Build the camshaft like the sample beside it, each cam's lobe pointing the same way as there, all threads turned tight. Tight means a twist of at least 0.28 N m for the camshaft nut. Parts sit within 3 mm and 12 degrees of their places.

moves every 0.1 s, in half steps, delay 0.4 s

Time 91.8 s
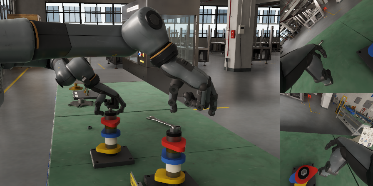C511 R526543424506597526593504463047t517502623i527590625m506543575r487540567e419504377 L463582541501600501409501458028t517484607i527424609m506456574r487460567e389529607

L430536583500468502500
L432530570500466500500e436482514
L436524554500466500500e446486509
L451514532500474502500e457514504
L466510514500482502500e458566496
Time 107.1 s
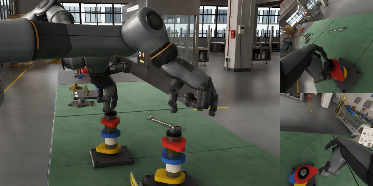C511 R526543424506597525593504463047t517502623i527590625m506543575r487540567e419504377 L470563491499600501494501400012t517473608i526434609m506456575r487460566e416482532

L500500502500514500500
L500500502500530500500t500499500i500505500
L502500502500548500500t500502499i499505500
L501500504498574498500t501499498i500503498
L503500504498598498500t501489495i499510494m500500498r500500498e481462568
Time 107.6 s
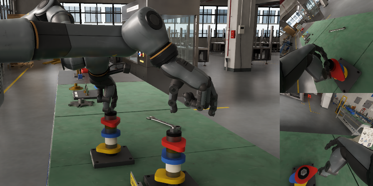C511 R526543424506597526593504463047t517502623i527590625m506543575r487540567e419504377 L470563491499600501489501401008t517471608i525438609m506456575r487460566e416482532

L504500503500608500500t503480491i499516489m500500497r500500497
L504498501500610498500t503478489i499518488
L504498501498612498500t504478490i499519488m500500497r500500497e477492598
L504498501498612500500t505478489m500500497r500500497
L504498499500610500500i498520487m500500497e478514590
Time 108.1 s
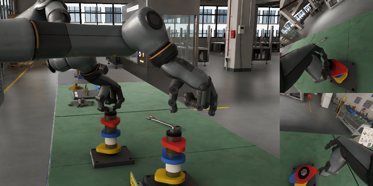C511 R526543424506596526593504463047t517502623i527590625m506543575r487540567e419504377 L470564491500600501425500433006t517470607i525441608m506456573r487460565e412475547

L504500499500608500500m500500497r500500497
L504500499498590500500e483510548
L502500498498568500500m500500497r500499497e487490510
L502500498500556500500
L504500499500554500500m500500497r500499498
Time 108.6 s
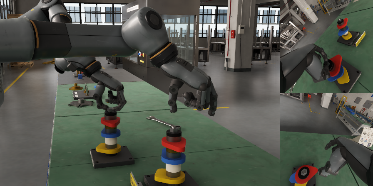C511 R526543424506597526593504463047t517502623i527590625m506543575r487540567e419504377 L471564491500600501402500521005t515469608i525440609m506456569r487460561e407475567

L504500497500554500500e513532520
L504500497502556500500
L502500498502558500500m500499498r500499499
L502500498502560500500
L503500496502574500500
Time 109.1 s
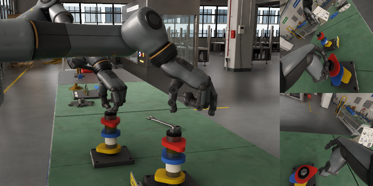C511 R526543424506596526593504463047t517502623i527590625m506543575r487540567e419504377 L471564490500600499433501574005t515469608i525441609m506456565r487459558e404474572

L503500496502588502500e543596484
L501500496500600502500
L501500496502608500500e549564424
L499500496502612500500e546538397
L499502496502610500500
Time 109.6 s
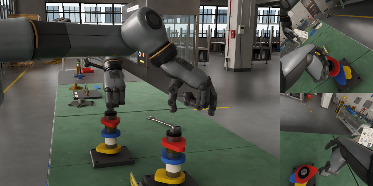C511 R526543424506597525593504463047t517502623i527590625m506543575r487540567e419504377 L471564490500600500497500600005t516469608i525441609m506455563r486458557e414501579

L499502496502596500500
L499502496502576500500e514506409
L499502496504548501500
hold
L501502496502504500500
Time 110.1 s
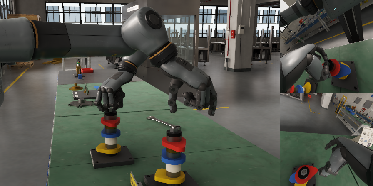C511 R526543424506597525593504463047t517502623i527590625m506543575r487540567e419504377 L471564489499600499576501565005t516469608i525441609m506455563r486458557e424511560

hold
Lt505480490i499519487r500499500
L501500496t502491496i499509495
L501498496502496498500t500501500i500501500r500501500
L500494498502486500500i500499500r500501500
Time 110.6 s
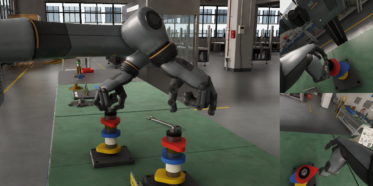C511 R526543425506597525593504463047t517502623i527590625m506543575r487540567e419504377 L470564489499600499592501540005t516469608i525441609m506455563r486458556e425512547

L502490498502474500500t500502500i500498500
L502490500502444500500t500502500i500497500e492488557
L503492504500408500500t500504501i501496500e481480600
R499498504 L503494510500386500500t500503500i500495500m500501505r500501504e466472621
R499498506 L503496510498380500500t500501499m500502507r500501505e454462615
L501500508498386500500t501499499m500501508r500500507e450446590
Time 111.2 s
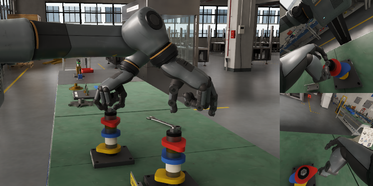C511 R526543424506596526593504463047t517502623i527590625m506543575r487540567e419504377 L471562488499600500585501553008t516471608i525439609m506455563r487458556e425512550

L499500504498394502500m500500506r500501506e450428560
L500500502498406502500m500499505r500501505
L500498500498424500500m500500503
R498500498 L498500502498438498500m500500502e466410479
L500500502500442498500r500500501e466398451
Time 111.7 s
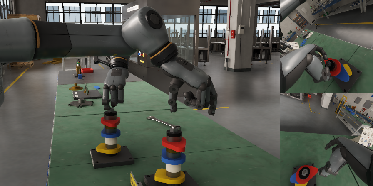C511 R526543425506597525593504463047t517502623i527590625m506543575r487540567e419504377 L472562490499600500489500599012t517474608i526434609m506457571r487459563e413498579

L500500502500442500500e465396429
R500500498 L498500502500444500500e473432446
L496500501500446502500e493486491
L499500504498446500500e511526522
L503500506498444500500e515530520
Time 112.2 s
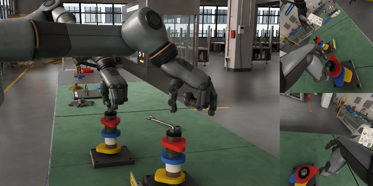C511 R526543424506597525593504463047t517502623i527590625m506543575r487540567e419504377 L472562490500600500438500578012t517473608i526434609m506456575r487460566e406479575

L499500504498424500500
L496500499500400500500e520490444
L494498497502386500500
L494500497502382500500e522488396
L496502499500380500500
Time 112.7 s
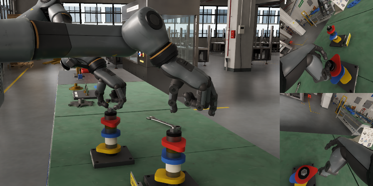C511 R526543425506597525593504463047t517502623i527590625m506543575r487540567e419504377 L471562492500600499404500527012t517473608i526434609m506456575r487460567e405474570

L496500501500380502500e522514396
L494502499501382504500
L492502497502384502500
L493508495502400502500
L495512495500426502500e525552465
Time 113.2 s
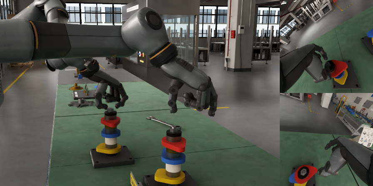C511 R526543424506597525593504463047t517502623i527590625m506543575r487540567e419504377 L471561492501600500431500427012t517474608i526434609m506456575r487460567e411473545

L496512499500458502500
L498504502500484502500
L498500500
hold
hold
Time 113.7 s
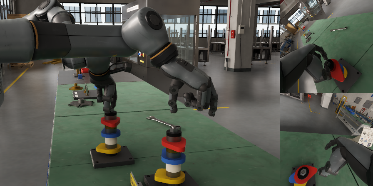C511 R526543424506597526593504463047t517502623i527590625m506543575r487540567e419504377 L470563491500600501501501400012t517474608i526434609m506456575r487460567e416483532

hold
hold
L502500502
hold
hold
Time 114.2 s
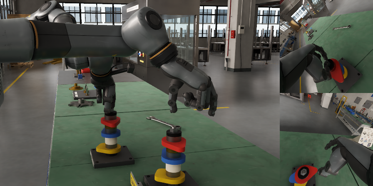C511 R526543424506597526593504463047t517502623i527590625m506543575r487540567e419504377 L469563491499600501504501400012t517474608i526434609m506456575r487460567e417485531

L498502502500506500500t500498500i500502499
L498502502500514500500t500495500i499506499
L498500502500530500500
L500500502500550500500t500501500i499505500
L503500504500578498500i500505500
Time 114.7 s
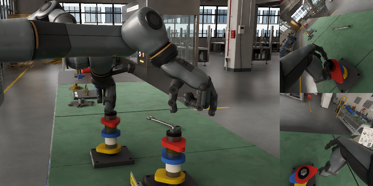C511 R526543424506597526593504463047t517502623i527590625m506543575r487540567e419504377 L470564491499600501502501400012t517473608i526434609m506456575r487460567e417485532

L503500504498602498500t501498498i500503498e481460570
L503500504498612500500t501487495i499510494m500500498r500500498
L504498501500614500500t503479490i499516489m500500497r500500497
L504498501500614498500t503478489i499518488e475488598
L504498501498614498500t504478490i499519488m500500497r500500497
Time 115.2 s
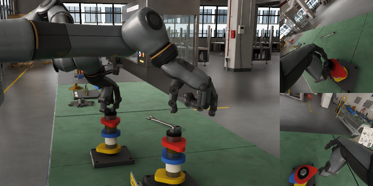C511 R526543424506596526593504463047t517502623i527590625m506543575r487540567e419504377 L470564491500600501456501410009t517473608i525440609m506456575r487460567e416481538

L504498501498614500500m500500497r500500497e473510595
L504498499498610500500m500500497
L504496499498594500500m500500497r500500497
L504496501498576500500e483492520
L504496501500566500500m500500497r500500497
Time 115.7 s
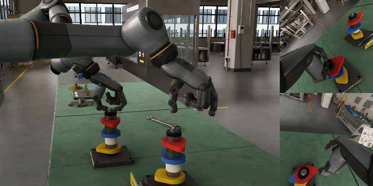C511 R526543424506596526593504463047t517502623i527590625m506543575r487540567e419504377 L471564491500600501400500496004t516469607i525441608m506456571r487460563e410476563

L504496499500560500500
L504496499498556500500m500500497r500499498e511534522
L504496499498556500500
L504496499498556500500
L504496499500562500500t508480489i499519487m500499498r500499499
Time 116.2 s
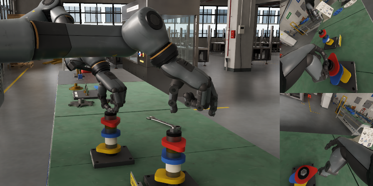C511 R526543424506597526593504463047t517502623i527590625m506543575r487540567e419504377 L471564491500600501427499568003t514468607i525441608m506456567r487460559e405477573

L502496498502576500500
L503496496500588502500e541586477
L501496496500598502500
L499496496500608502500
L499498496500614502500e547540393
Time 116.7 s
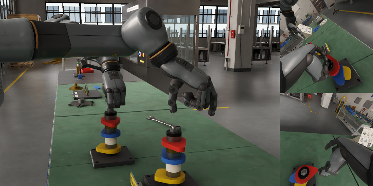C511 R526543424506597525593504463047t517502623i527590625m506543575r487540567e419504377 L471564490500600500482500598004t515468607i525441608m506455563r487458557e412498580

L497498496500614502500
L497498496502594500500
L496498497502572500500
L498498498502542500500
L498498498
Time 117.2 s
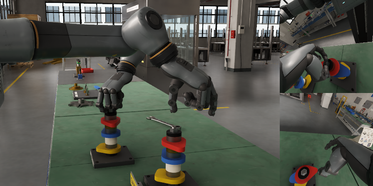C511 R526543424506597525593504463047t517502623i527590625m506543575r487540567e419504377 L471564489500600499573501569004t515468607i525441608m506455563r487458557e424512559

hold
hold
L498496498502498502500t506484492i499516490r500499500
L498494498502494500500t502494498i499507497
L500490498500484500500t500501500i500501500r500501500e498486514
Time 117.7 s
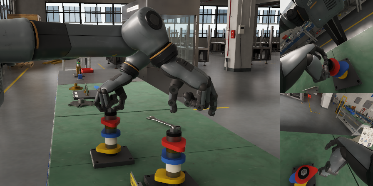C511 R526543424506597525593504463047t517502623i527590625m506543575r487540567e419504377 L471564489500600500592500540004t516468607i525441608m506455563r487458557e425513548

L500486500500468500500t500501500i500499500r500501500
L502486500500434500500t500501499i500499499
L504490503500402502500t500502499i500498498e476484604
L503496506500386502500t500504500i500494500m500500501r500500501e465472612
R499498506 L501498508498384502500t501503500m500501505r500501505
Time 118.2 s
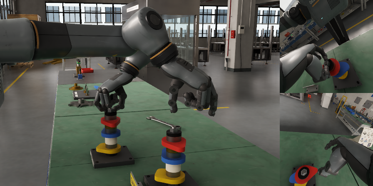C511 R526543424506597525593504463047t517502623i527590625m506543575r487540567e419504377 L471564489500600500588500548006t515470608i525440610m506455563r487458557e425512549

L499500506498388500500m500501508r500502506e450444584
L499500504498394500500m500501508r500502506
L500498502498408500500m500500506r500500505e455408522
L500500500496424499500t501500501m500500504
R501500496 L500500500498432500500m500500503r500499503e466400469
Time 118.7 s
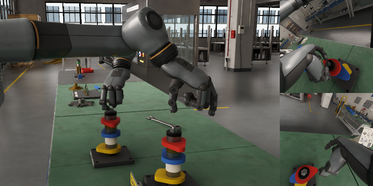C511 R526543425506597525593504463047t517502623i527590625m506543575r487540567e419504377 L472562490500600501505499600012t516473607i526434609m506456567r487460561e415503577

L498500502500436500500e464390441
L498500502500440500500e471416444
L498500502498442500500e490476485
L500500502498442500500e509524519
L501500506500434500500e518536517
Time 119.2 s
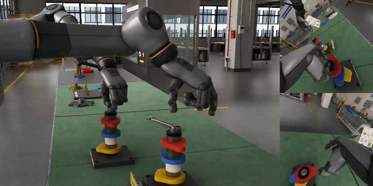C511 R526543424506597525593504463047t517502623i527590625m506543575r487540567e419504377 L472562491500600500437500578012t517474608i526434609m506456574r487460566e405476574

L499500506500412502500
L498500502500394500500e522492442
L494498497500388500500
L494498497500386500500e524486400
L496500499502384500500
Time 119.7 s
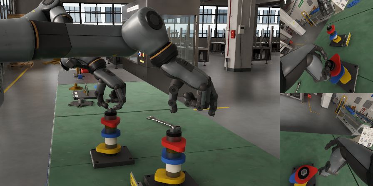C511 R526543425506597525593504463047t517502623i527590625m506543575r487540567e419504377 L471562492499600500403499525012t517473608i526434609m506456575r487460567e406477572

L496502499502384502500
R500500502 L494504499502386502500e518518397
L492506497502394502500e511520407
L493508495500414502500e511528431
L494512497500440502500e512528457
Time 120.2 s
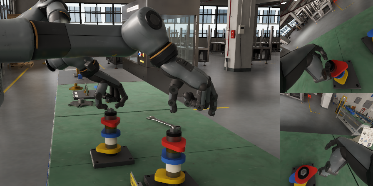C511 R526543424506597525593504463047t517502623i527590625m506543575r487540567e419504377 L471562492501600500431500428012t517473608i526434609m506456575r487460567e413476548

L498508500500470502500
hold
hold
hold
hold
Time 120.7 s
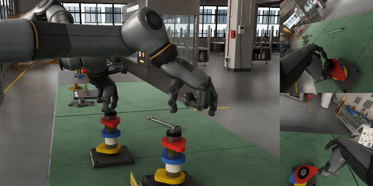C511 R526543424506597526593504463047t517502623i527590625m506543575r487540567e419504377 L469564491500600501490501400012t517474608i526434609m506456575r487460567e415481533

L502500502500506500500t500498500i500502500
L502500502500516500500t500495500i499505500
L502500502500532500500
L502500502500550500500t500501500i499505500
L503500504500576498500t500502499i499505500
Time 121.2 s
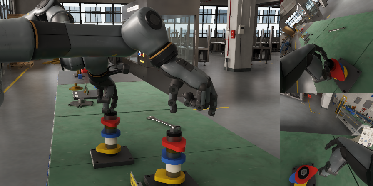C511 R526543424506597526593504463047t517502623i527590625m506543575r487540567e419504377 L470564491499600501490500401012t517473608i526434609m506456575r487460567e416482532

L503500504500598498500t501498498i500504498e479464570
L501500504500610500500t501487494i499510493m500500498r500500497
L502498502500612500500t503478490i499516488m500500497e476480592
L504498501498610498500t503477489i499518488r500500497
L504498501498610498500t504477489i498519488m500500497r500500497e477506598
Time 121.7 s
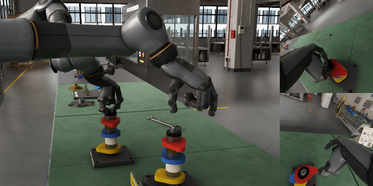C511 R526543424506596526593504463047t517502623i527590625m506543575r487540567e419504377 L471564491500600501437501422009t517474608i525440609m506456575r487460567e413476543

L504498501498612500500m500500497r500500497
L504498501500608500500m500500497r500500497e481514570
L504498501500586500500m500500497r500500497
L502498500498566500500e487488508
L504498501498556500500m500500497r500499497
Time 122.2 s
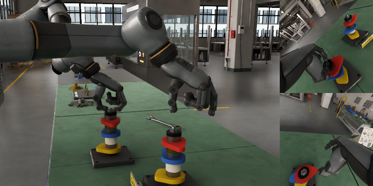C511 R526543424506596526593504463047t517502623i527590625m506543575r487540567e419504377 L471564491500600501400500504005t516470607i525441609m506456571r487459563e408474563

L504498501500554500500
L504498499500554500500t506479488m500500497r500499498e513536522
L504498499500554500500
L504498501500556500500
L504498501502558500500i499520486m500499499r500499499
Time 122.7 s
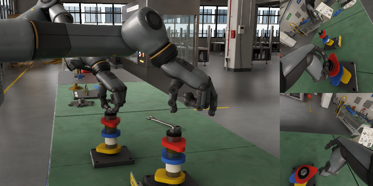C511 R526543424506597526593504463047t517502623i527590625m506543575r487540567e419504377 L471564490500600500427500568005t515469608i525441609m506456567r487459558e405474571

L504498499502572502500
L502498498502588502500e543594484
L502498498500600502500
L500500498500606502500e549560424
L500500498500610500500
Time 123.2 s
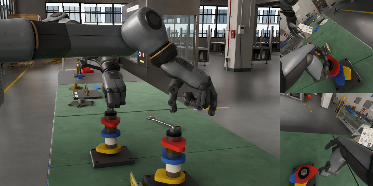C511 R526543424506597526593504463047t517502623i527590625m506543575r487540567e419504377 L471564490500600500480500598005t516470608i525441609m506456564r486458557e412497580

L498500498500610500500e538522386
L498500498502598500500
L498500498502576500500
L500500498500546500500
L500500498502520500500
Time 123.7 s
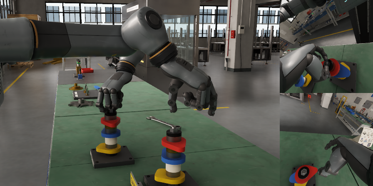C511 R526543424506597525593504463047t517502623i527590625m506543575r487540567e419504377 L471564489500600500570501571005t516469608i525440609m506455564r486457556e424511560

hold
hold
L502498498500498500500t505481490i499519487
L502496498500494500500t502491496i499509495
L502492498500482500500t500501500i500501500
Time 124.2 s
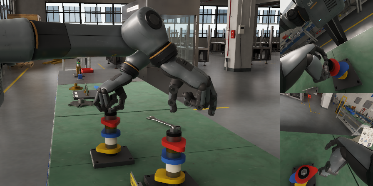C511 R526543424506597525593504463047t517502623i527590625m506543575r487540567e419504377 L470564489499600501592501540005t516469608i525440609m506455564r486457556e425513547

L502488498500466500500i500499500
L504486499500432500500t500502500i500498500e486486575
L504490503498400500500t500503500i500498499e475476610
L503496506498384500500t500505500i500496500e462470620
R499498504 L501498508498382500500t501503500i501495500m500501505r500502504e451454607
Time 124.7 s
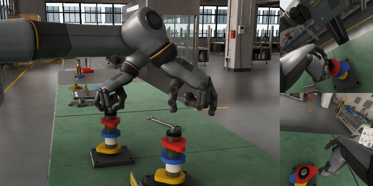C511 R526543424506597526593504463047t517502623i527590625m506543575r487540567e419504377 L471563489499600501585500552007t516470608i525439610m506455564r486457556e425512551

L499498506498388500500m500501507r500501505e449436580
L500498502496396501500m500501509r500501505
L498498500496412501500t501499500m500500506r500501506e455412520
R498502498 L498498500496430499500m500500504r500501505
L500500500498440500500r500501504
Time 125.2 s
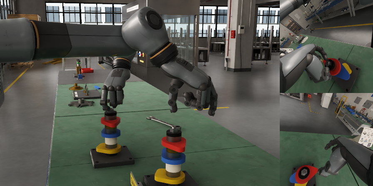C511 R526543425506597525593504463047t517502623i527590625m506543575r487540567e419504377 L472562490500600501503499600013t516474608i526434609m506456568r487459559e415501577

R500500500 L500500500500444500500r500500502e469400445
L500500502500444500500
L498498502500446500500r500500501e474438452
L496502501500448502500e494494497
L499502504498448500500m500500501e511528526
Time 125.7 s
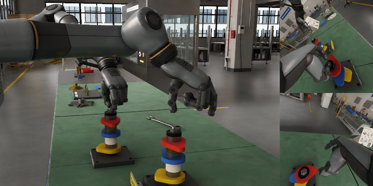C511 R526543424506597525593504463047t517502623i527590625m506543575r487540567e419504377 L472562490500600500444500583012t517473608i526433609m506457574r487460566e407483577

L503498506498446498500e515530522
L499498504500426500500
L496500499500400502500e518490444
L494500497500386500500
L494500497502382500500e522488398
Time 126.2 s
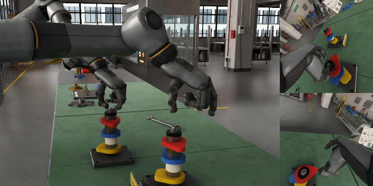C511 R526543424506597526593504463047t517502623i527590625m506543575r487540567e419504377 L471562491500600500412500547012t517473608i526433609m506457575r487460567e404472570

L496500501502380500500
L494502501502380502500e522514394
L492502497500382502500
L493502495500384502500
L495508495501400504500
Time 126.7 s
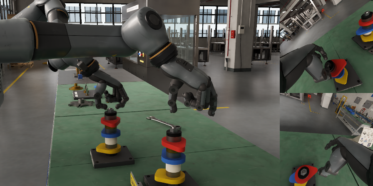C511 R526543424506597525593504463047t517502623i527590625m506543575r487540567e419504377 L471562492500600500411500454012t517473608i526433609m506457575r487460567e409472556

L496514497501424504500e525554463
L496512499500456502500e518538486
Le506514497
hold
hold
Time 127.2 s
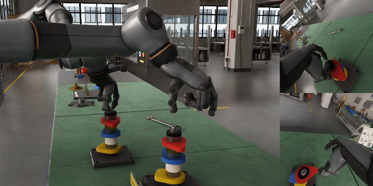C511 R526543424506597525593504463047t517502623i527590625m506543575r487540567e419504377 L470563491500600501492501400012t517474608i526433609m506457575r487460567e415480533

L500500500500506500500i500502500
L500502500500514500500i500506500
L500502502500532500500
L500502502500552500500i500506500
L502502502500574498500i500506500
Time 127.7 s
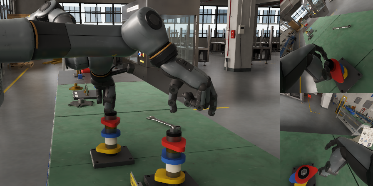C511 R526543424506597525593504463047t517502623i527590625m506543575r487540567e419504377 L469564491499600501504501400012t517474608i526433609m506457575r487460567e417485531

L504502503498594498500i500503500e484464562
L504502501498602500500t501492497i500507496m500500498r500500499
L502502500500604500500t502483493i499513491m500500497r500500497
L502502498500604500500t503477489i499519486e478488588
L502500498498604500500m500500497r500500497
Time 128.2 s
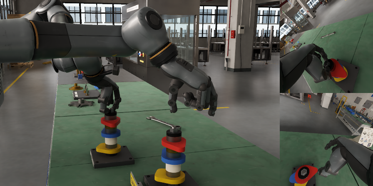C511 R526543424506596526593504463047t517502623i527590625m506543575r487540567e419504377 L470564492500600501449501414009t517474608i525441610m506457575r487460567e415478541

L502500498498604500500t504478490i498520487m500500497r500500497e478506590
L502500498500604500500m500500497r500500497
L502500498500602500500i499521486m500500497r500500497e481514566
L502500498500598502500t505479489m500500497r500500497
L500500498500584502500e485486506
